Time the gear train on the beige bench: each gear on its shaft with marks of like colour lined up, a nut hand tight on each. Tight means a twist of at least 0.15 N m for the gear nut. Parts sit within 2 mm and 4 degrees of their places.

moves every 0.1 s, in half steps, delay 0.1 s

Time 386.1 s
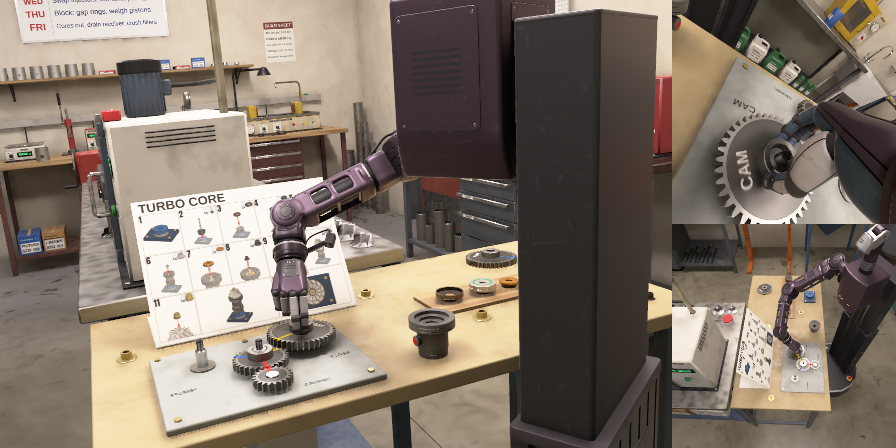C513 R476606517500600498502498400036t511514605i519562605m505563605r491536547l481536542e533537550

R500494497
Rt506540484
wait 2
R500494497
R500490497
R500490497501494501500
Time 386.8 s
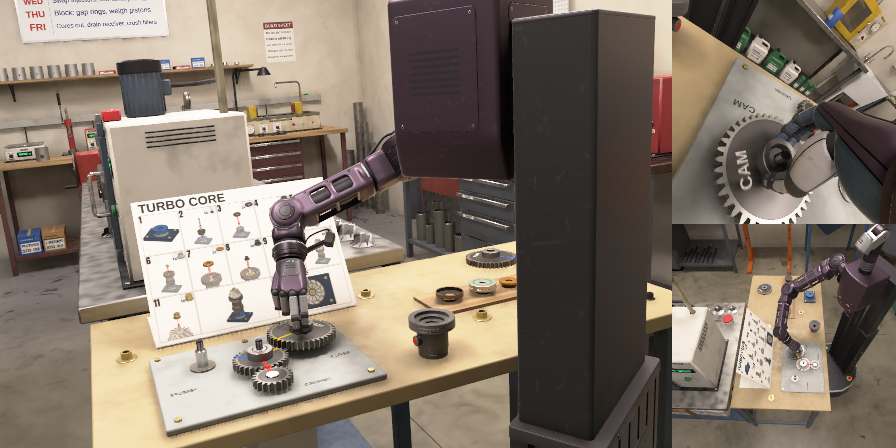C513 R476606517500600498502498400036t511514605i519562605m505563605r491536547l481536542e533537550

R500490497501484501500
R500492497500484500500
R500498497500490500500
R500500497
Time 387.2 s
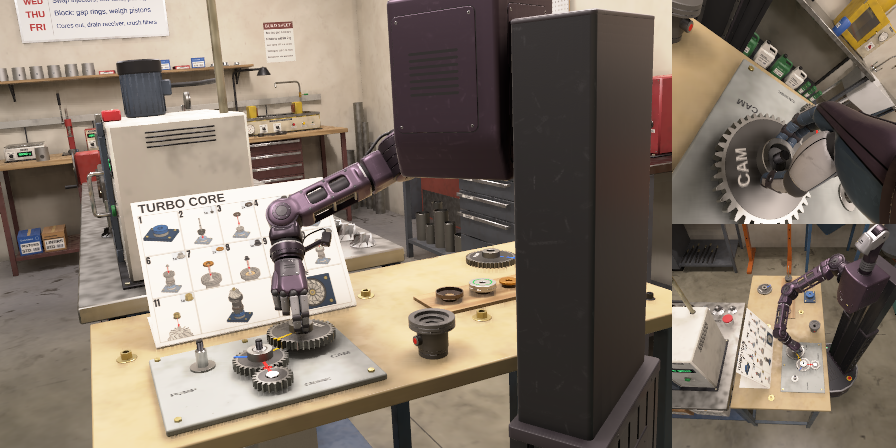C513 R476606517500600498510498401036t514514605i519562605m505563605r491536547l481536542e531537549

R503504497503500500500
R501508499
R501510499
R500492497
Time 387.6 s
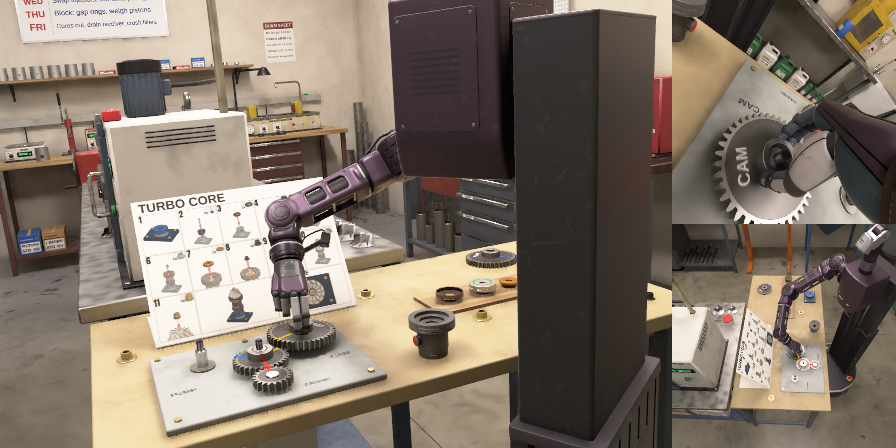C513 R476606517500600498511499401036t514514605i519562605m505562605r491536547l481536542e530537548

hold
hold
hold
hold
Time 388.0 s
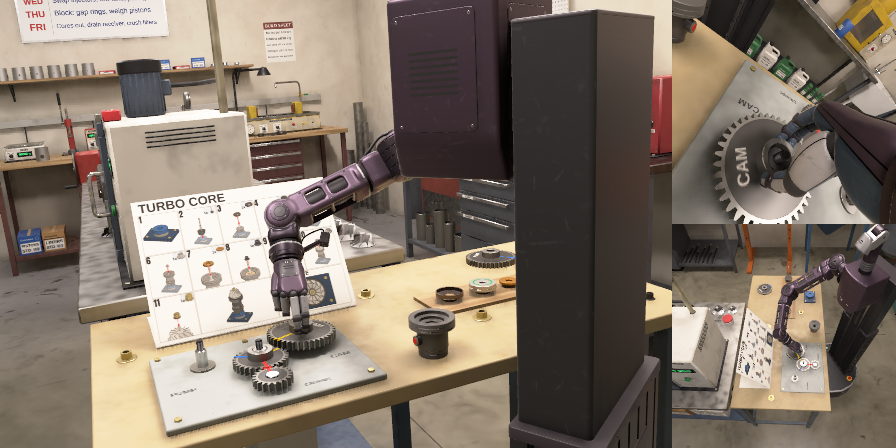C513 R476606517500600499511499401036t514514605i519562605m505562605r491536547l481536542e531537549

hold
R501494499t502540484i498480495
R501492499500500500500
R501490499
R501490499500504500500
R501490499500510500500
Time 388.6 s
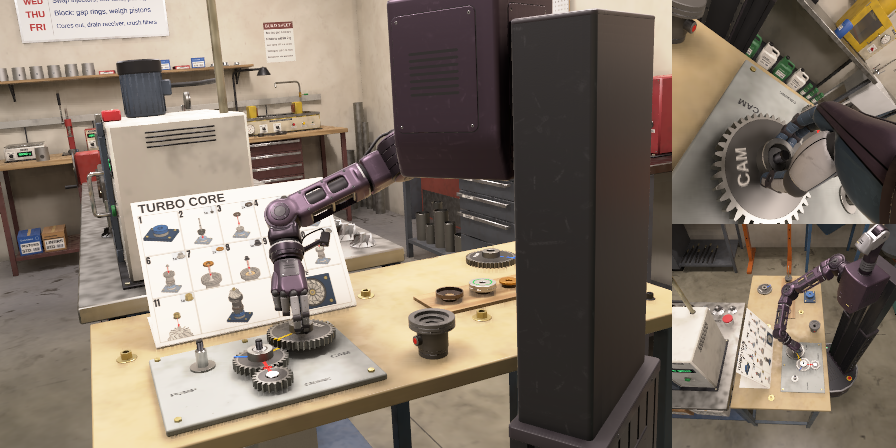C513 R476606517500600498511498401036t513514605i519562606m505563605r491536547l481536542e531537549

R501494496
R500498497
R500502497
R500504497
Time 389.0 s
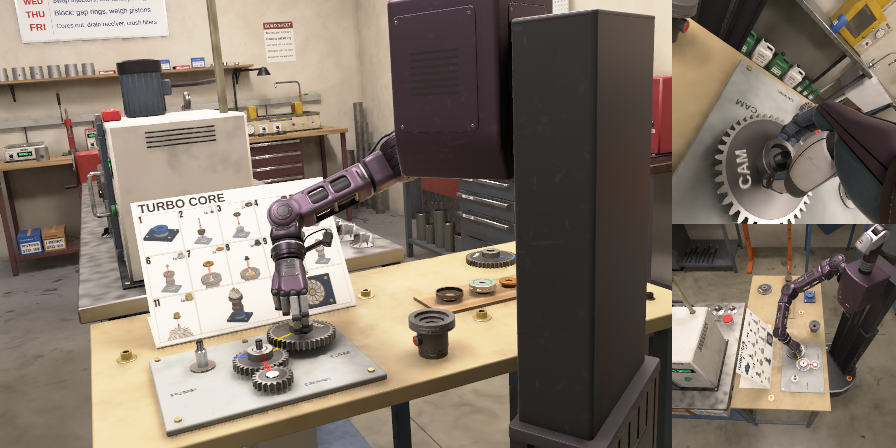C513 R476606517500600498506498400036t512514605i519562606m505563605r491536547l481536542e532538549

R500508497
R500510497
R499492499
R500492497
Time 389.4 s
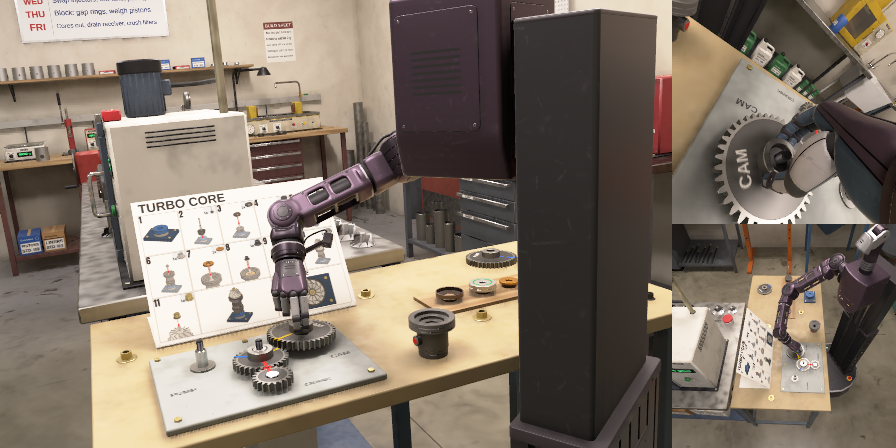C513 R476606517500600498507498400036t512514605i519562606m505563605r491536547l481536542e532538549

hold
hold
hold
hold
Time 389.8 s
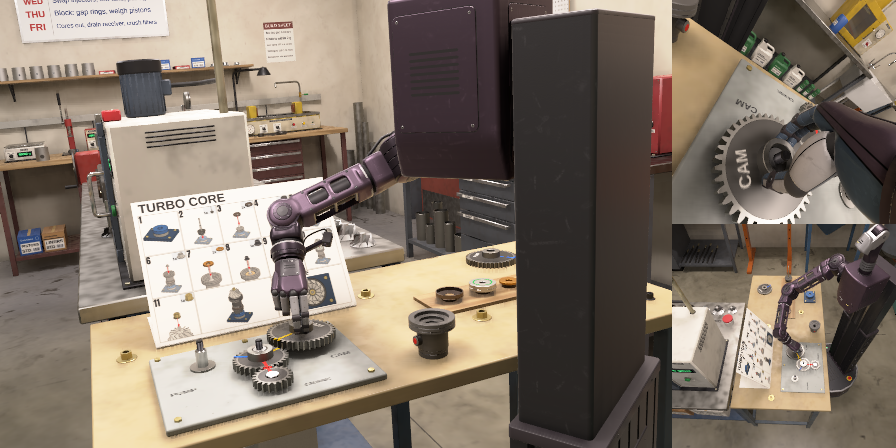C513 R476606517500600498507498400036t512514605i519562606m505563605r491536547l481536542e532538549

R500490497
R500486497
R500484497503498500500
R500482497504494501500
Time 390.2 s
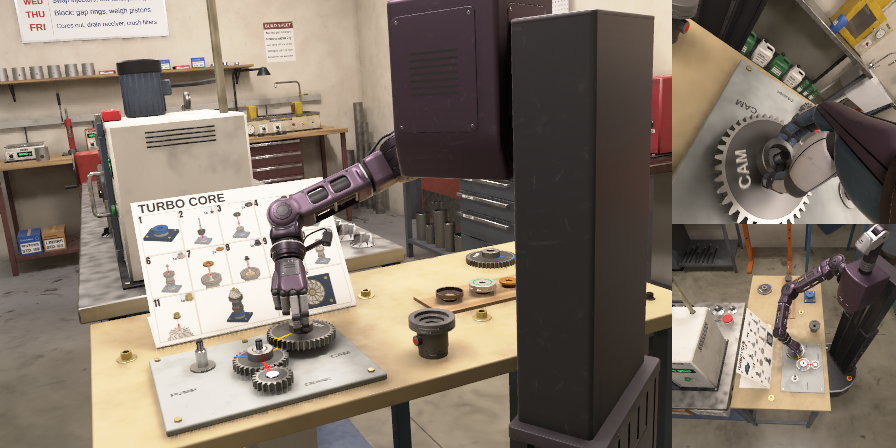C513 R476606517500600498507498400036t512514605i519562606m505563605r491536547l481536542e532538549

R501482496504492501500
R501484496503490500500e487486502
Re487488502
Rt504537485
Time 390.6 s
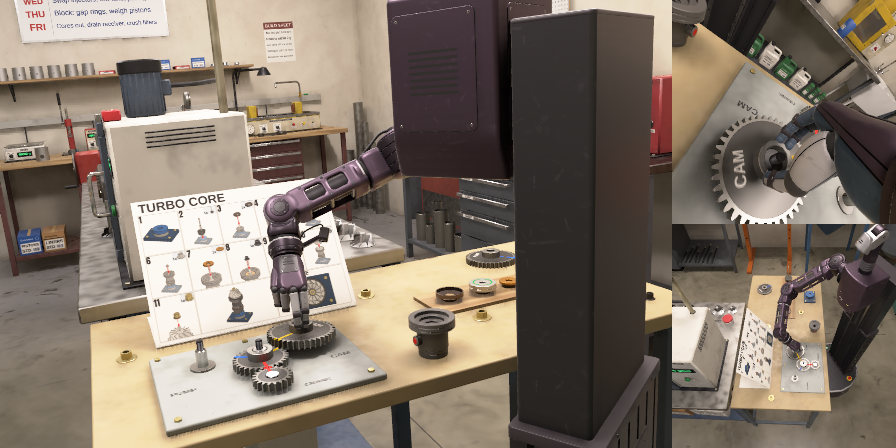C513 R476603517500600500513500401016t512529602i518555605m506558604r491536547l481536542e531536549

R503510494500498500500t504520490i500489496m499489497
R503506494t504520490i500490496
R503512494t503519491i500490497
Rt502508497i500500501m501500500r500500501l500500501
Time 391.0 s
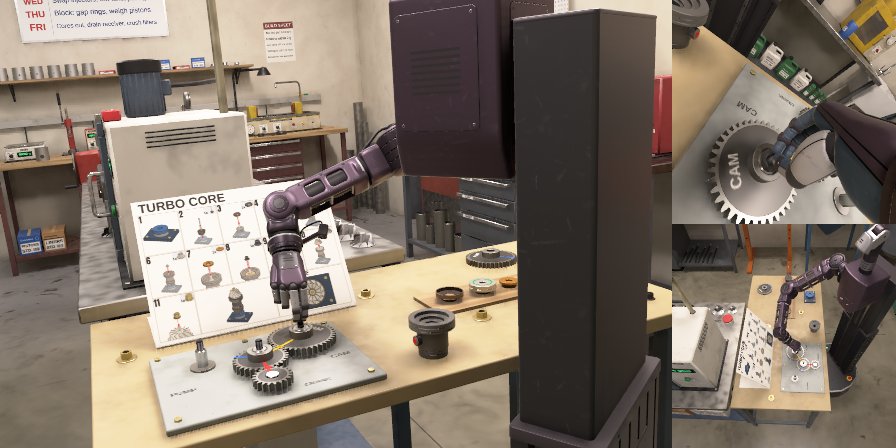C513 R476602517499600501513501401000t513536600i519546602m504547602r491536547l481536542e530535550

R504512496t499484505i501517504m501518504r500499503l501498504
R505510494t499469505i503528503m501528504r500497506l501498505
Rt499465504i501527502m500524503r500498507l501498506
R503508500t500462502i500518499m500516500
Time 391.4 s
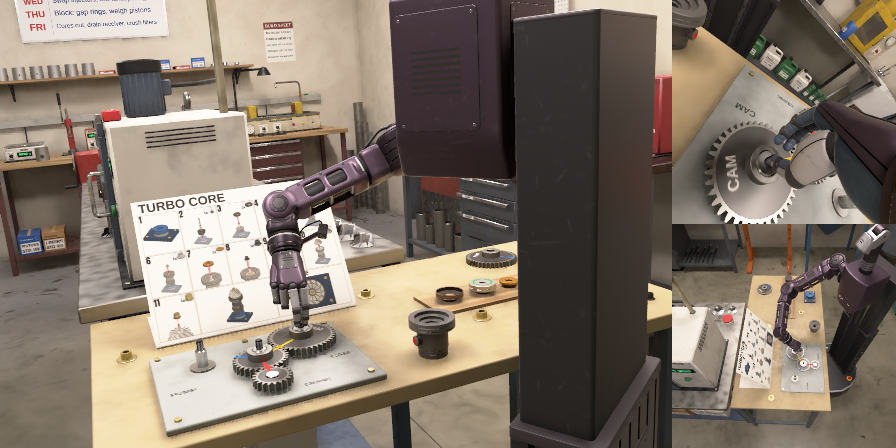C513 R476602517499600501514501401029t513525604i521565606m505566606r492534551l482534546e530535550

R500496500t500481499l500499502
R501480499t500495500m500504500r500500501l500500501
R503470497500504500500t499502500r500500501l500500501e503476517
R504458501501518501500e521468530
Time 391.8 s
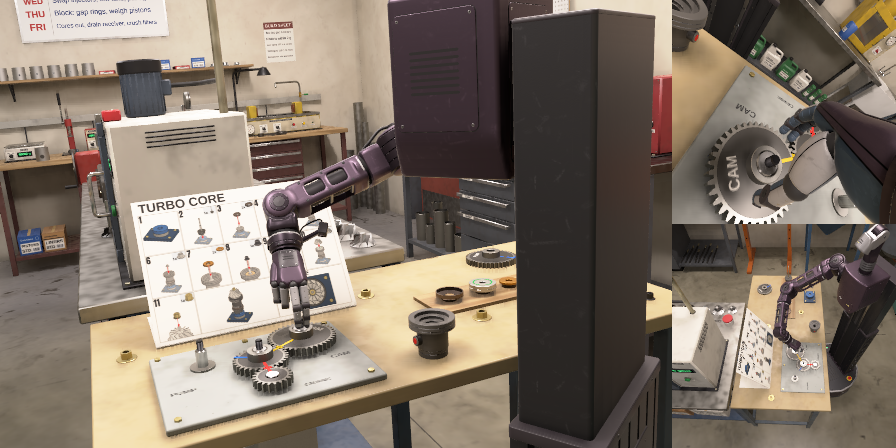C513 R476601517500600501513501401066t513498604i520577605m505577605r492534555l482533550e531534550

R509448508503532506500t500502500
R521448519508542512500t500501500
R531454529512548519500
R538468535512548525500
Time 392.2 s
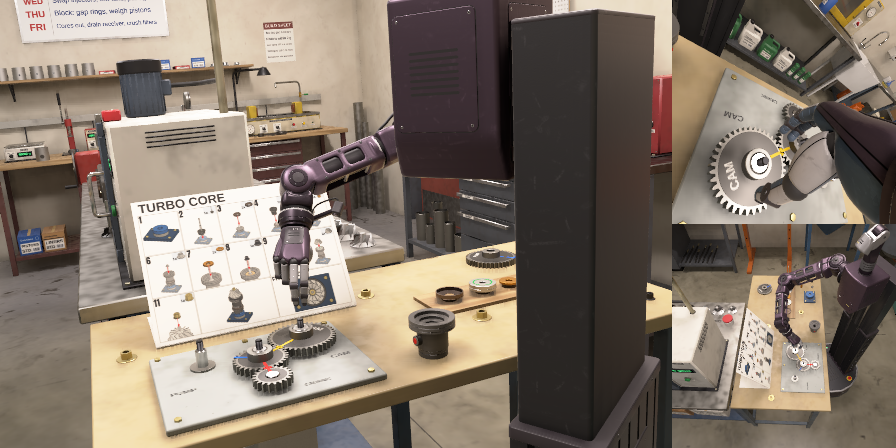C513 R479591520494600506488505401064t512501604i520578605m505577605r492534556l482533550e539528558

R540478540514546529500
R541488541512546531500
R541496541511544532500
R540500542510542534500
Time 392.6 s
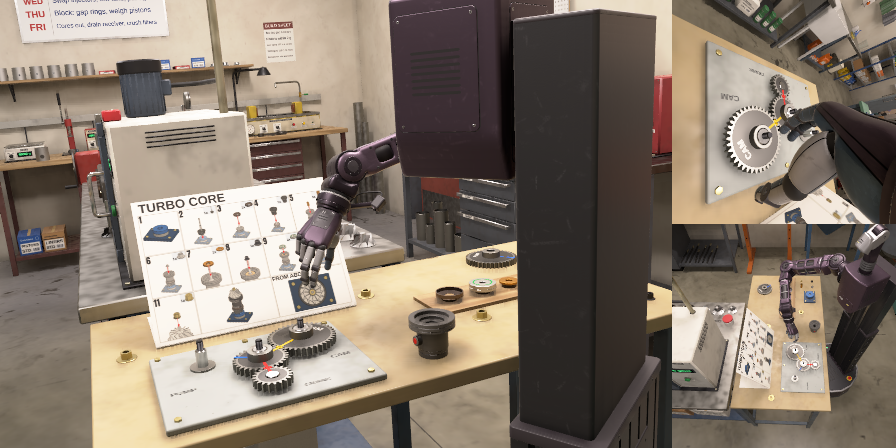C513 R487586530477595520454508412064t512501604i520578605m505577605r492534556l482533550e562523564

R541500544506542535500
R541500544501540534500
R538502541500538530500
R532502536498532523500
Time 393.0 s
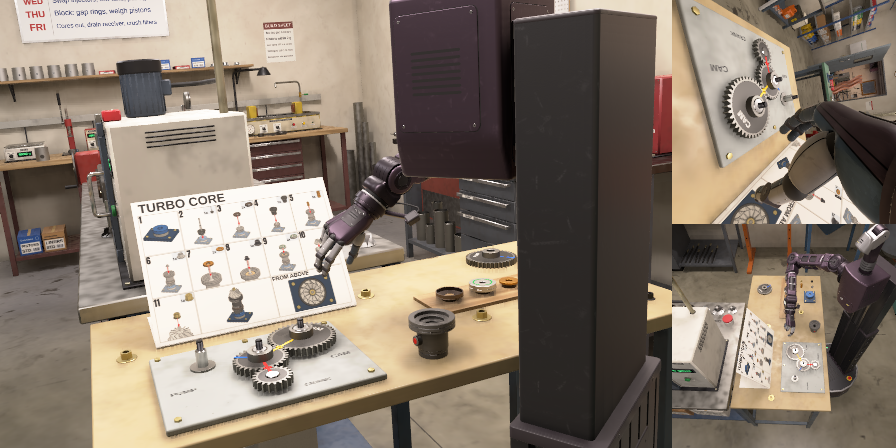C513 R495586540463587532429496430064t512501604i520578605m505577605r492534556l482533550e583523561

R524502530496526516500
R514500521496516510500
R509500511497510506500
hold
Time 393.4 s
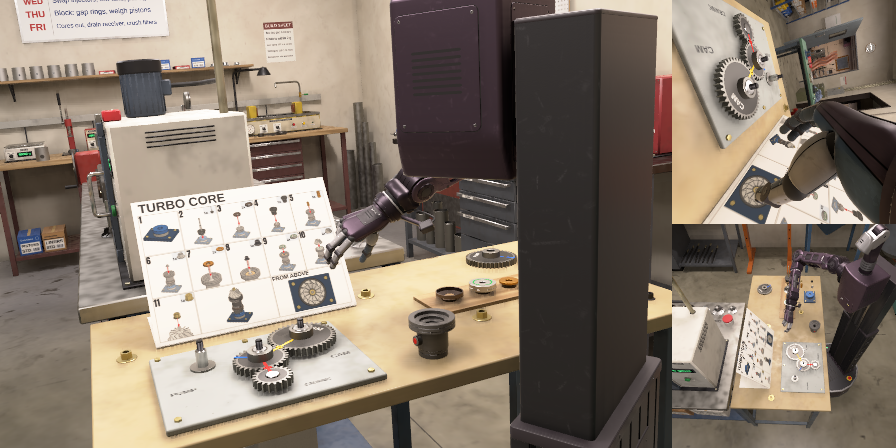C513 R500586546459584536420486442064t512501604i520578605m505577605r492534556l482533550e594524557

R500500500
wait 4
R499500499
R496502499
hold
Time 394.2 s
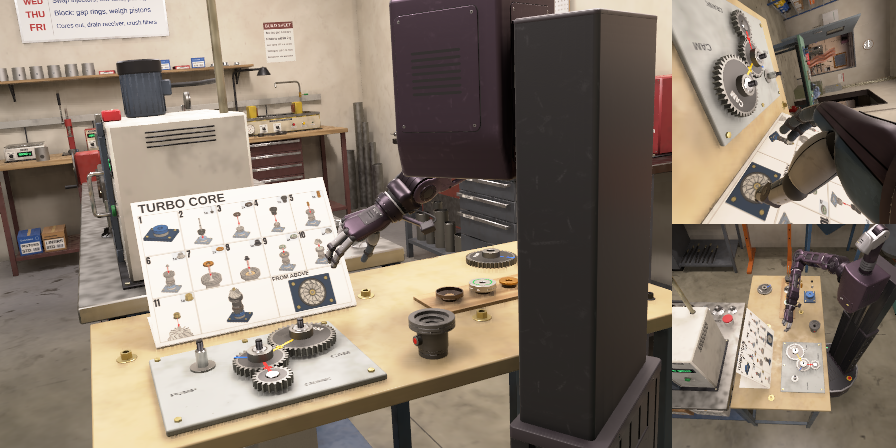C513 R500586546459584536419485443064t512501604i520578605m505577605r492534556l482533550e595525556

R499500499
hold
hold
B501499496
B502495486
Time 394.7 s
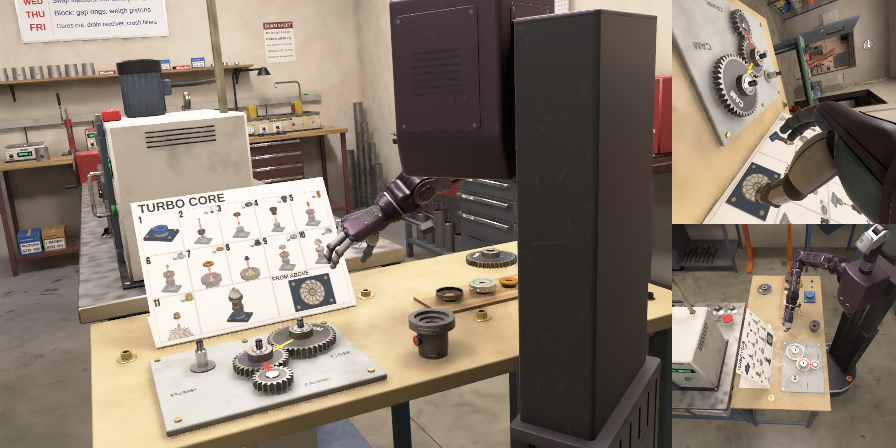C513 R500586546459584536419485443064t512501604i520578605m505577605r492534556l482533550e595525556

B505490472
B507485458
B510481445
B511478436
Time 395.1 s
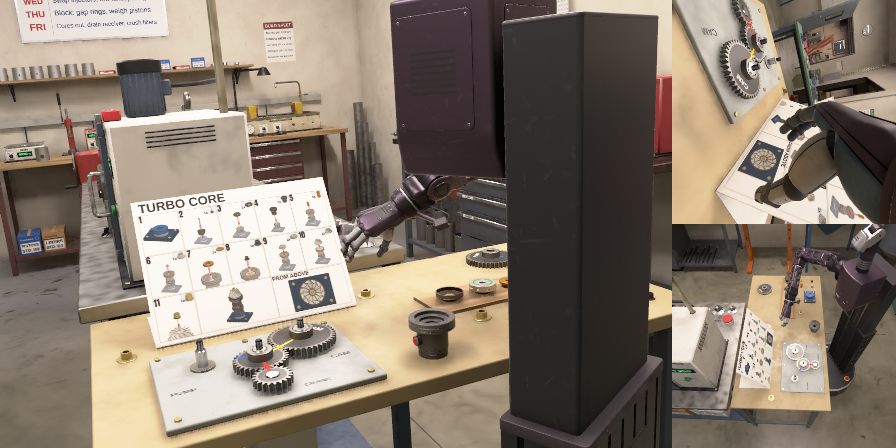C513 R510586556463584540414485451064t512501604i520578605m505577605r492534556l482533550e604525557

B512476429
B512474426
B512474426
B511475429
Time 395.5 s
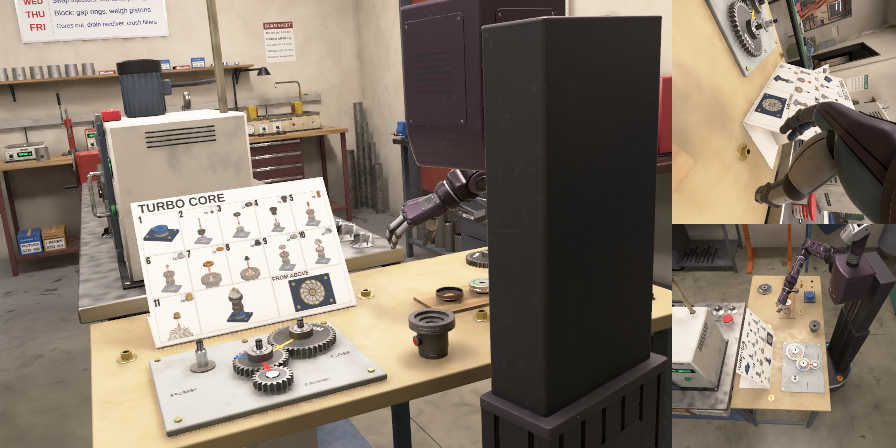C513 R537586573472584547406485470064t512501604i520578605m505577605r492534556l482533550e627525555

B510478436
B509482447
B507486458
B505491474
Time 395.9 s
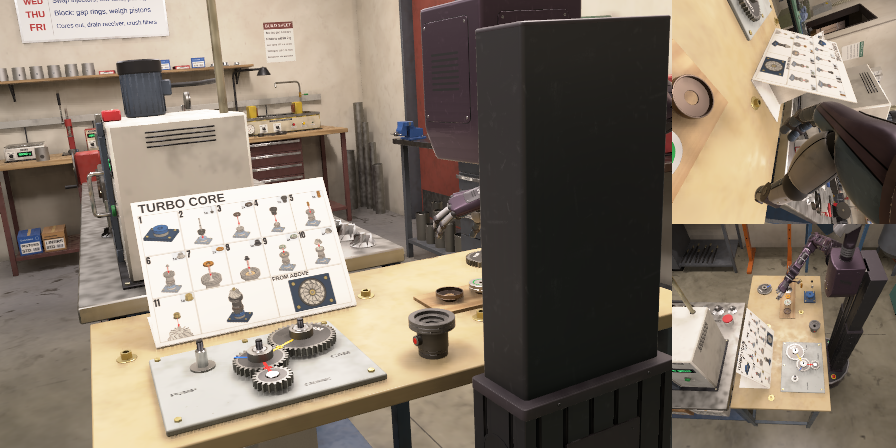C513 R564586584481584551402485489064t512501604i520578605m505577605r492534556l482533550e652525547

B502496488
hold
hold
hold
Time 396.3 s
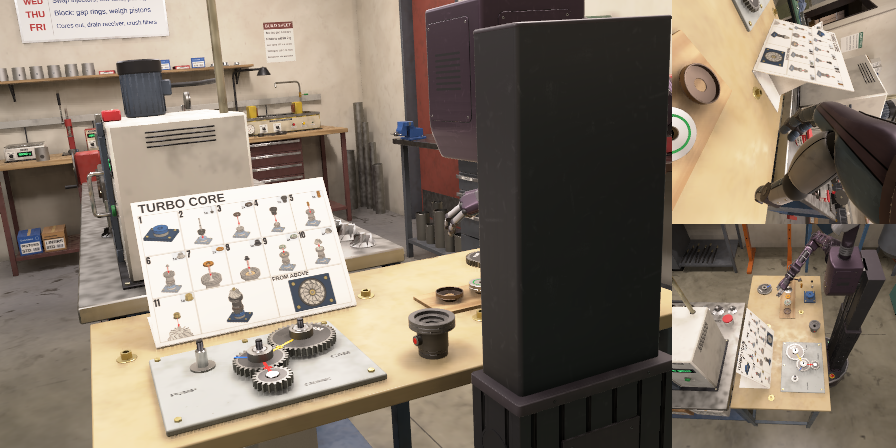C513 R566586585483584551402485491064t512501604i520578605m505577605r492534556l482533550e654525546

hold
R504500507500504502500
R507500516497508505500
R513500532494516509500
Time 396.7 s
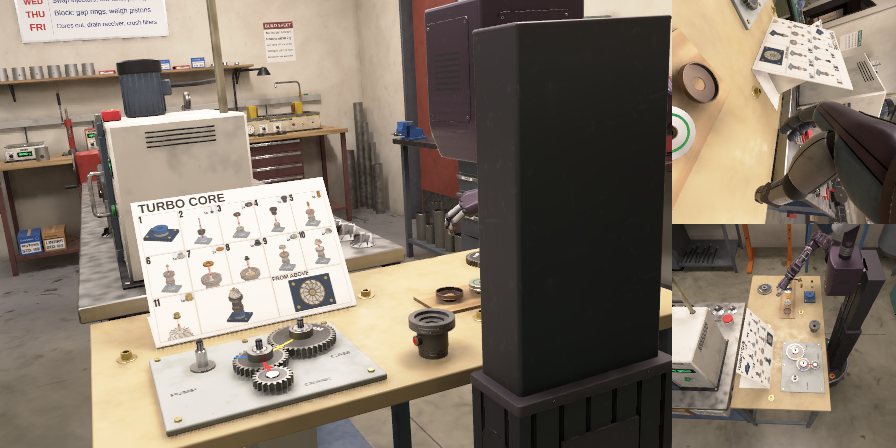C513 R567586586483584551402484493064t512501604i520578605m505577605r492534556l482533550e654525546

R522500546489524512500
R531502563481532512500
R534502574474540512500
R535500578471542512500
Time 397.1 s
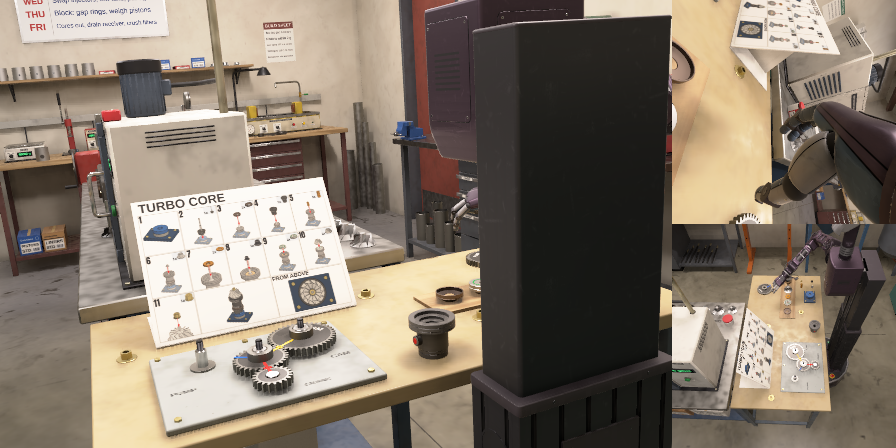C513 R573587597485588545404476514064t512501604i520578605m505577605r492534556l482533550e654524546

R536500576467542509500
R536502576466542504500
R534506576465542500500
R534510576467544499500
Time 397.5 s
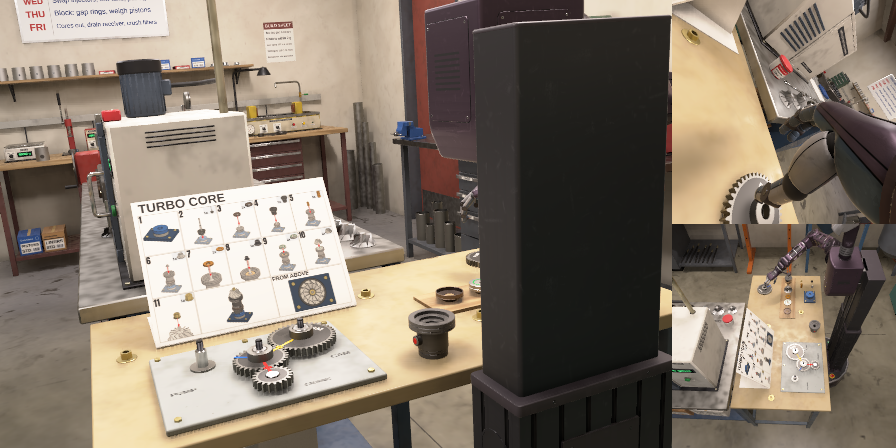C513 R581588612491596526415479548064t512501604i520578605m505577605r492534556l482533550e651521552

R532516573470544497500
R531530569472546496500
R529542562477546495500
R521550544484542496500
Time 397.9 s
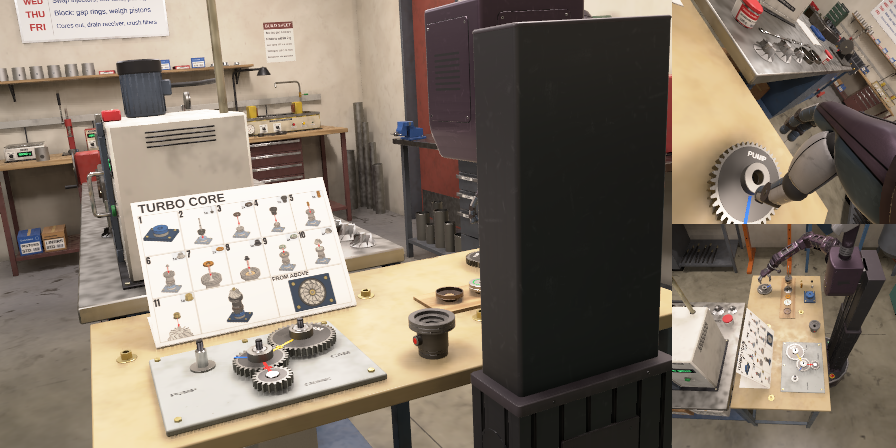C513 R588593627498600506435494576064t512501604i520578605m505577605r492534556l482533550e644523559

R512550526493534496500
R506538510497522497500
R502522500500512498500
R499510498
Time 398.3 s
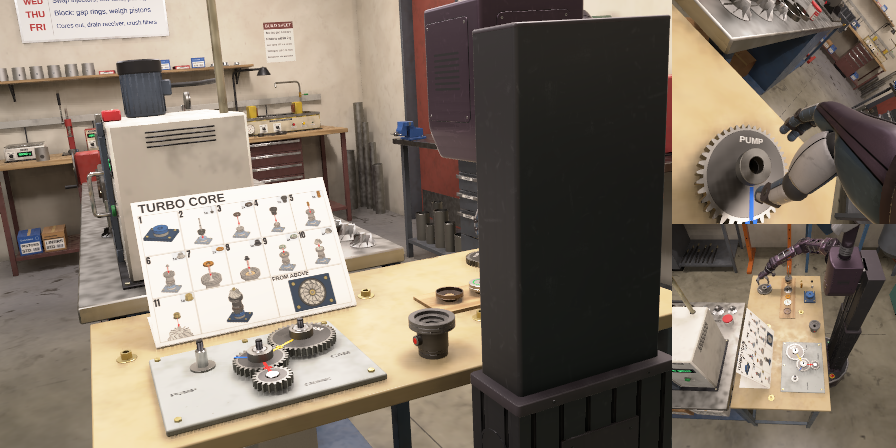C513 R591602632500600499453501588064t512501604i520578605m505577605r492534556l482533550e636529562

R499502498
hold
hold
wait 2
R499498496500502500500
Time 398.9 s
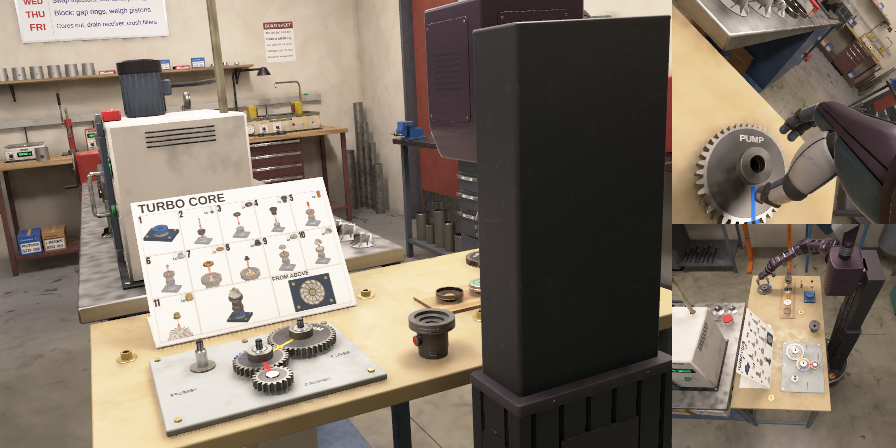C513 R591603632500600500454500589064t512501604i520578605m505577605r492534556l482533550e636530562

hold
R499498498500500500500
hold
hold
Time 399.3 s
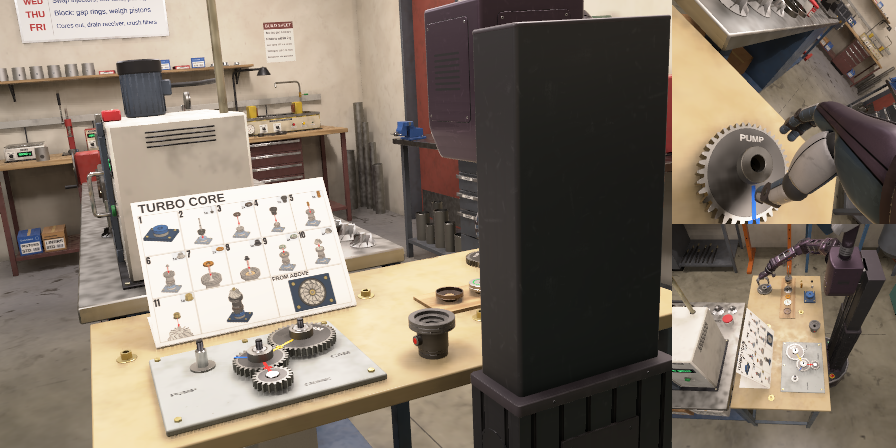C513 R591603632500600500454500589064t512501604i520578605m505577605r492534556l482533550e636530562

hold
R497508495t500504501i500497501m500498500
R496520491t501517500i499490501m500492499r500500498l500500499
R494532490t500505500i500497500m500498499r500500499l501500500
R494538492t501517499i499491500m500492499r500500498l500500499
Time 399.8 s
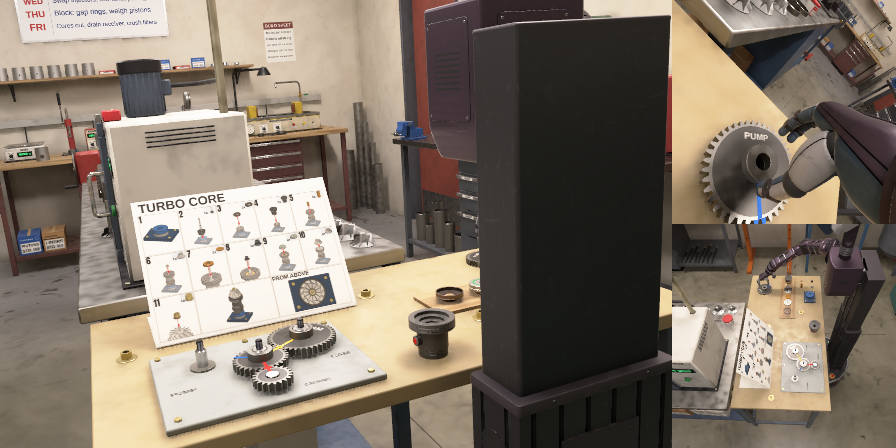C513 R590606631500600500454500589050t513509605i520572606m505573605r492534555l482533550e635531561

R497536495t500495500i500501500m500500501r500500501l500500501
R499526496i500501500m500500501
R499514498t500492500
Rm500501500
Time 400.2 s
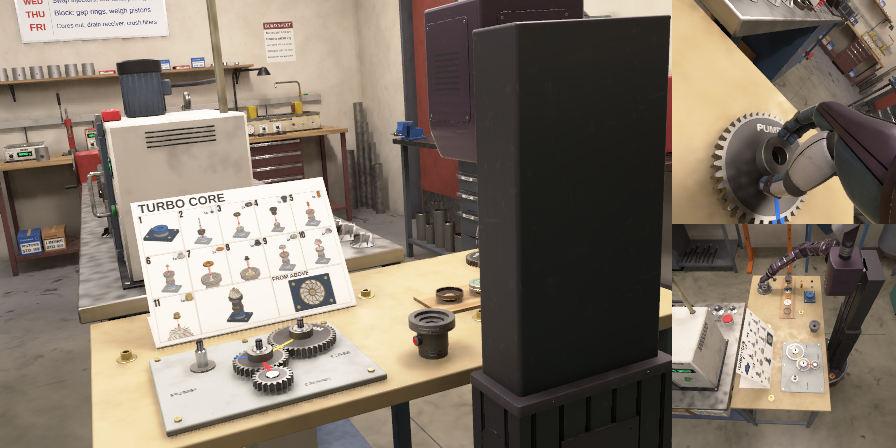C513 R590612631500600500454500589050t513509605i520571606m505572606r492534555l482533550e632535561

Rt500499500
hold
Rt500505500i500495500m500494500
Rt500510500i500489500m500488500
Rt500510500i500489500m500488500
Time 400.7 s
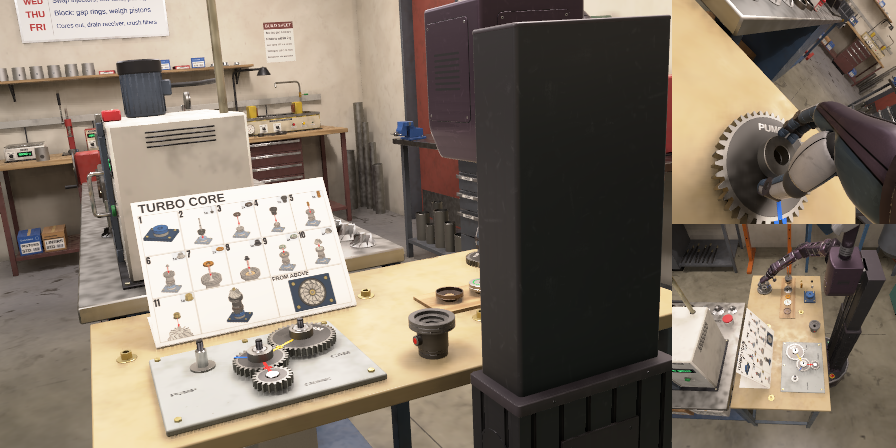C513 R590613631500600500454500589049t513508605i520570606m505569605r492534555l482533551e632536561

Rt500510500i500488500m500488500
Rt500505499i500496499m500496499l500500499
Rt501520495i499490497m500491496r500500498l500500498
Rt503534488i498484495m499484493l501500498
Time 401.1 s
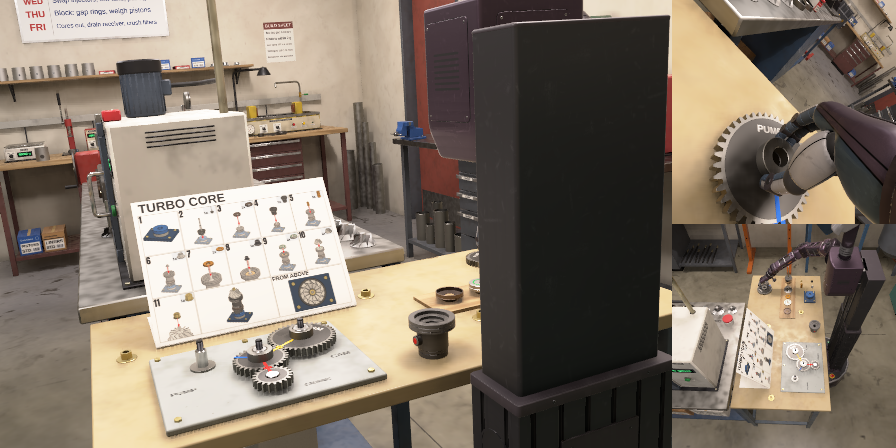C513 R590613631500600500454500589039t513512605i520564606m505564606r492534555l482533550e632535561

Rt504537486i498481495m499482493r500500497l501500498
Rt504538486i498479495m499479493l501501498
Rt504537486i498478494r500500498
Rr500500498l500500498
Rr500500498l500500498
hold
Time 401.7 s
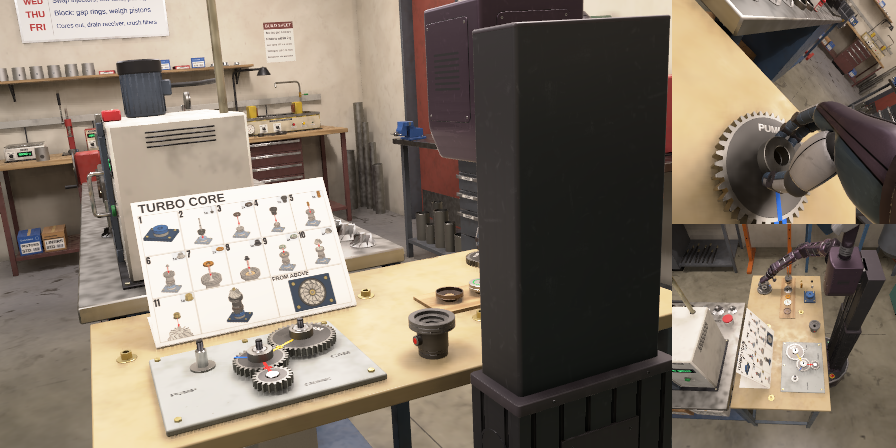C513 R590613631500600500454500589036t512515604i521563605m504563605r492534551l482534547e632536561

Rr500500498l500500498
R500492498
R500486498
R499472498t505537486r500501498l500501499
R499452498
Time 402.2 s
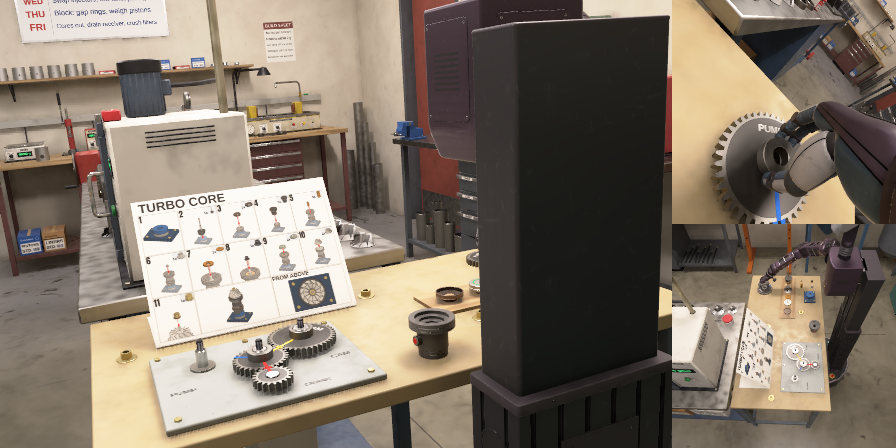C513 R590612631500600499454501589036t512515605i521563605m504563606r492534549l482533544e632535561

R497428497502502500500
R496404491502506500500e539456499
R497396469502510500500e550452489
R497400444500514500500e556452478
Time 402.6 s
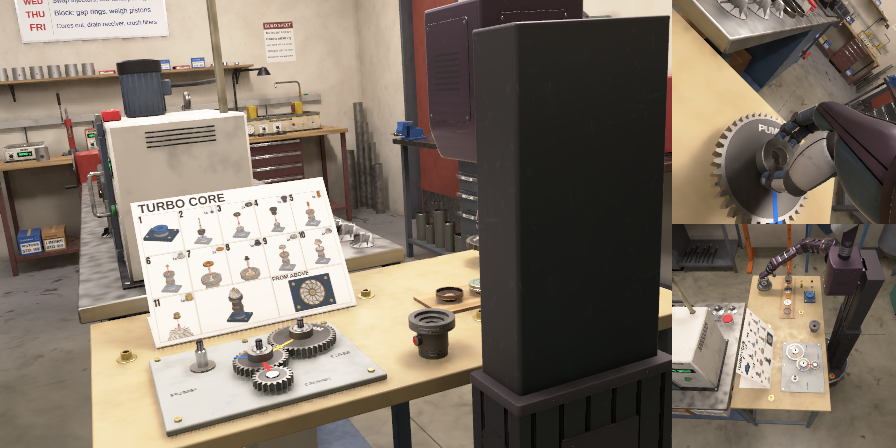C513 R590598630500600500457500590035t514515605i521563605m504563606r492535548l482534544e638530560

R497422415500518500500e554462470
R497446399500518500500e549470464
R498470387500516500500e542478463
R498480385500516500500e535482465
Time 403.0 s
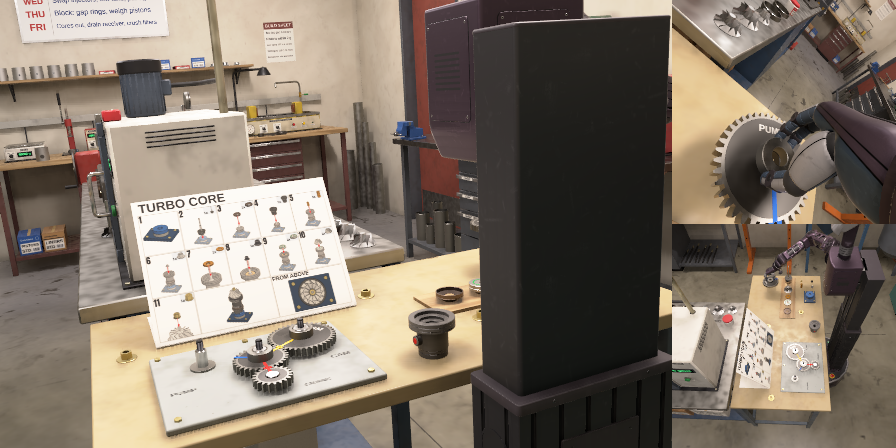C513 R590585612500600501468499595035t514514605i521563605m504562606r492535548l482534544e650522554

R498488385498516500500e528486470
R498492387498516500500e520490474
R497494399498514500500e513496478
R497494417500512500500e510498484
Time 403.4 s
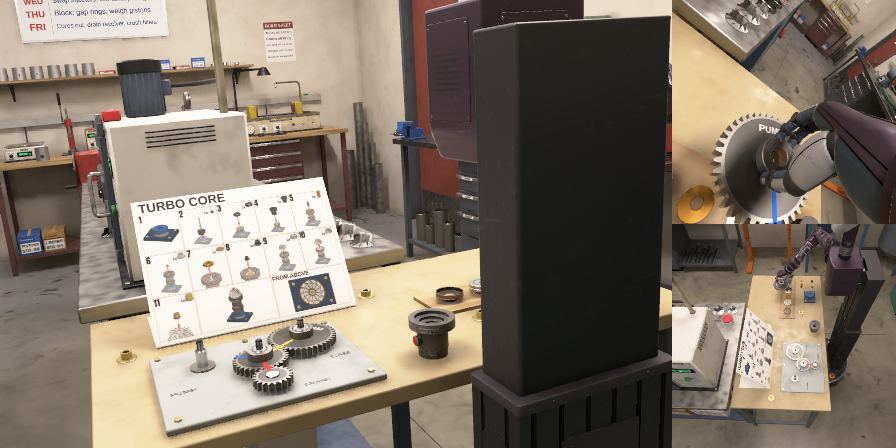C513 R590584589501600501480500598035t514514605i521563605m504562606r492535548l482534544e656520547

R497494444500508500500e504500491
R497496469498504500500e503500495
R499496487t502538485i496479494m501481491r500501499l500501499e498496500
Re500494500
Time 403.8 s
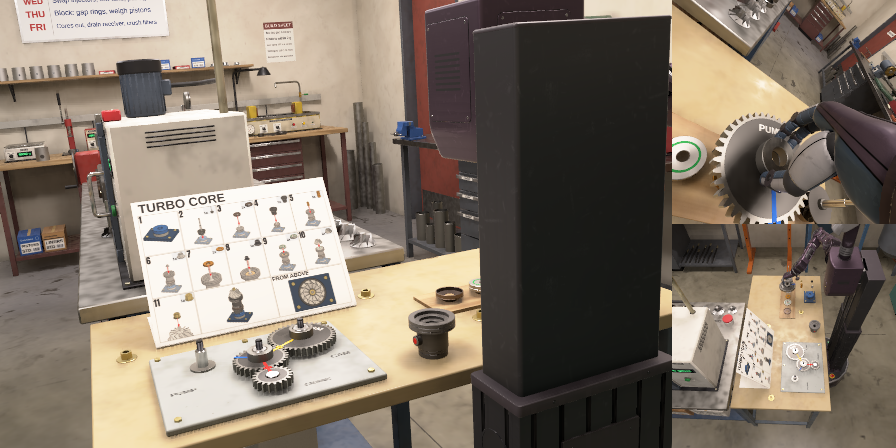C513 R590585579500600500485500599035t514514605i521563605m504562606r492535548l482535544e657520544

R499492498500500500500
hold
hold
B500505505
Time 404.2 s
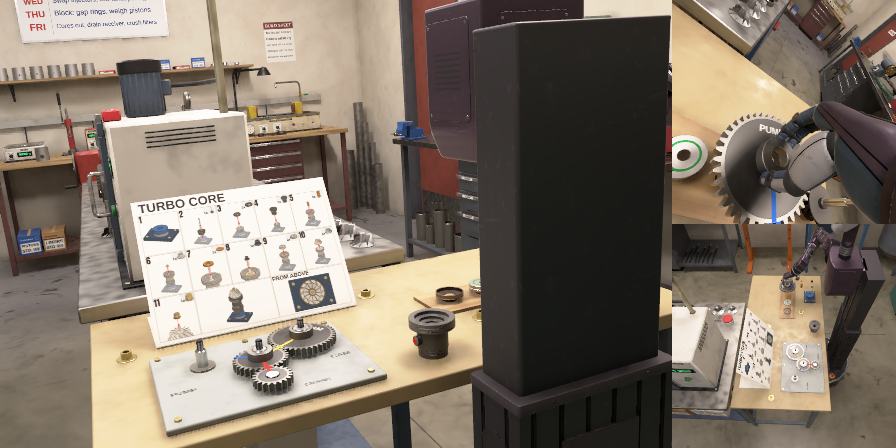C513 R590585579500600500485500599036t514514605i520563605m504562606r492535547l481535543e657520544

B499514515
B499524527
B498533538
R489490495 B497543548
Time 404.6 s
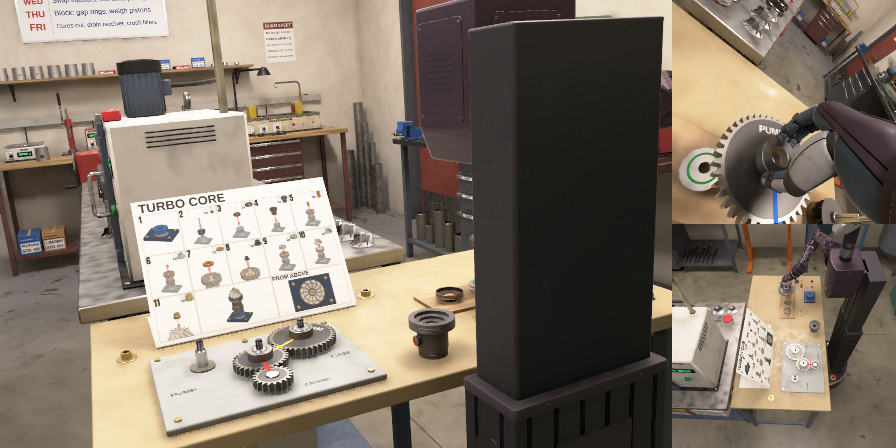C513 R574585577500600500478500598036t513514605i520563605m504562606r492535547l481535543e643521547

Rt501538485i498479494r499501500 B496550556
B496557563
B495562569
B494566574
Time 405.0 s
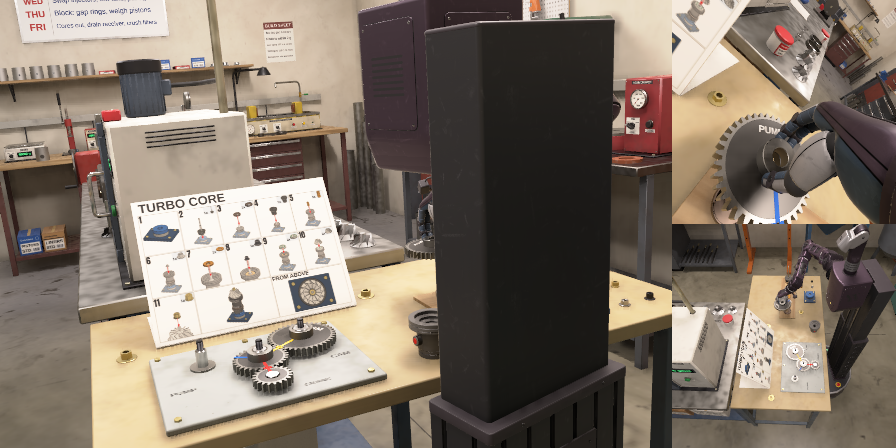C513 R534585566500600500461500592036t511515605i520563605m504563606r491536547l481535543e608521549

B493568578
R500490493 B493569578
B493569577
Rt505538485 B493568576
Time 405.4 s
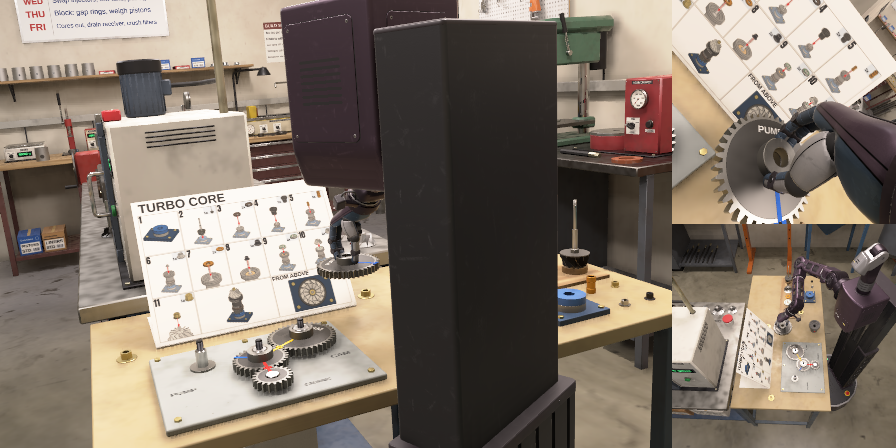C513 R494585546500600500443500582036t510515605i521563605m504563606r491536547l481535543e575521546

B494564573
B495559566
B496553559
B496546552
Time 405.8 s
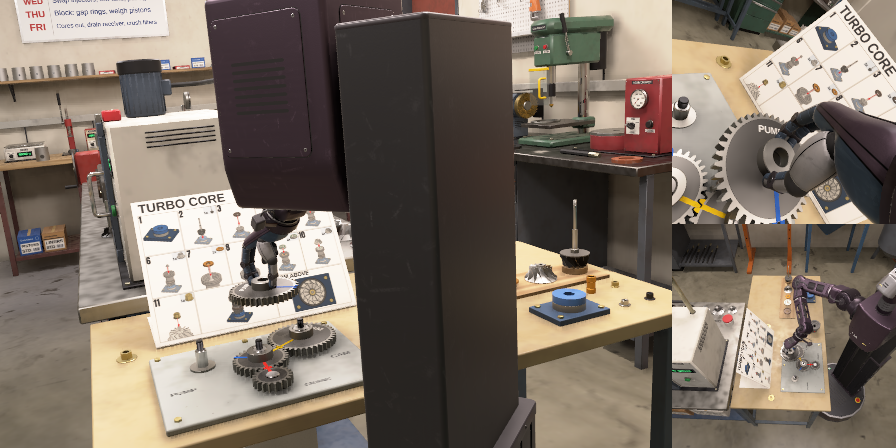C513 R457585517500600500427500568036t511515605i521563605m505563606r491536547l481535543e536520533

B497537543
Rt506538485 B498528532
B500519521
B500509510
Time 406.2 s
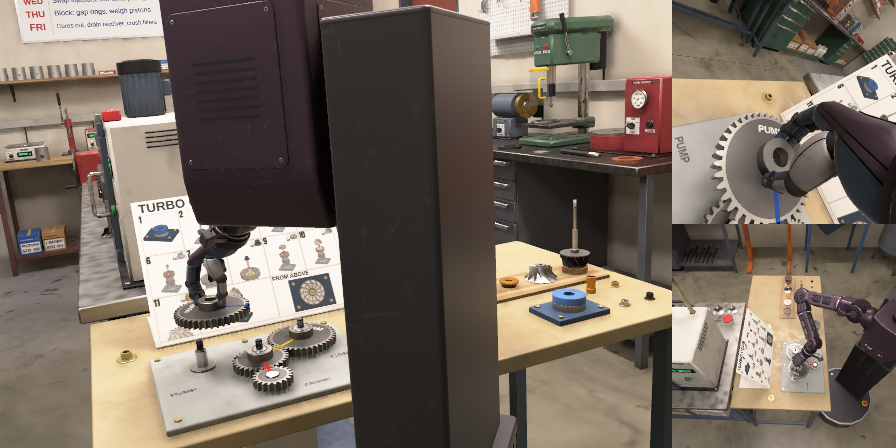C513 R440585497500600500420500560036t512514605i521563605m505563606r491536547l481535543e514520522

hold
hold
hold
hold
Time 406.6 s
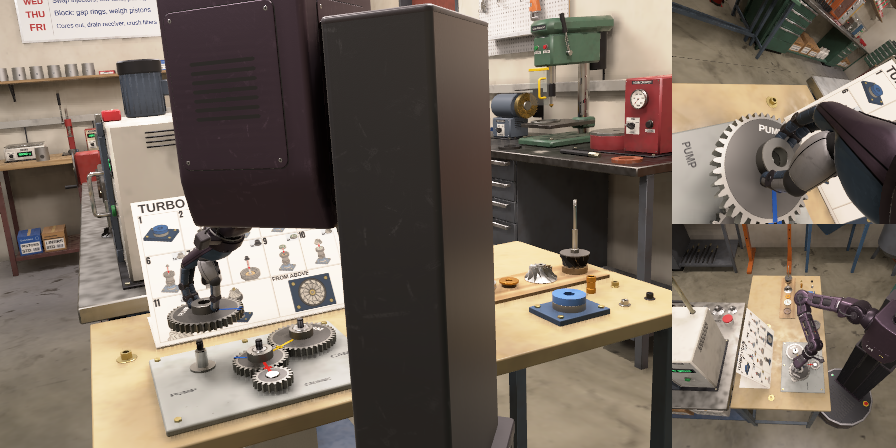C513 R439585497500600500419500559036t514514605i521563605m505563605r491536547l481535543e511520520

hold
hold
hold
hold
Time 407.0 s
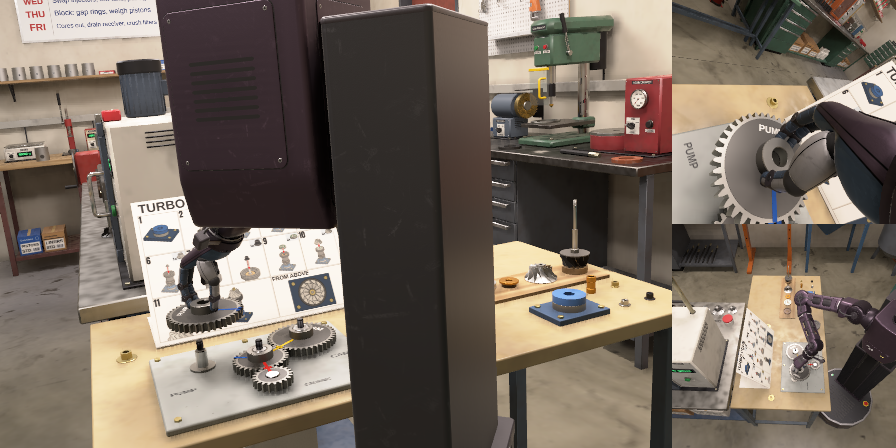C513 R439585496500600500419500559036t514514605i521563605m505563605r491536547l481535543e511521520

R491490505500502500500
R482494513500506500500
R476514519500512500500t502538485
R479536520500514500500
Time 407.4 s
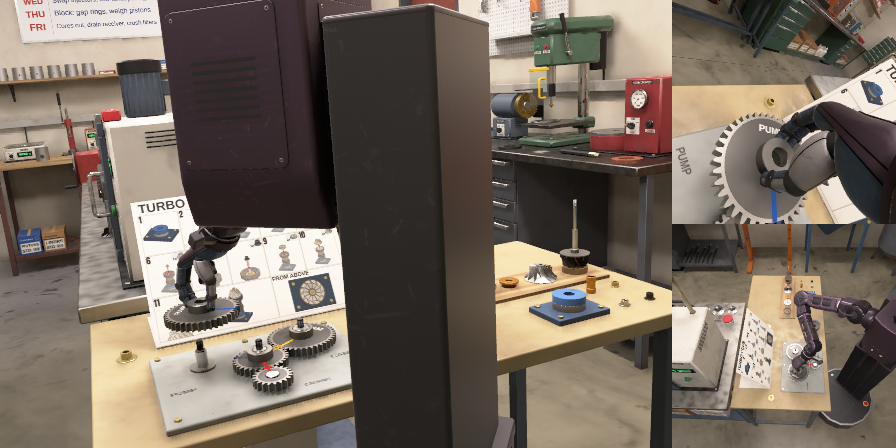C513 R436586498500600500421500561036t514514605i521563605m505562605r491536547l481535543e510521520

R486536511501512502500
R495524503501508502500
R502508496
R504498495500502500500
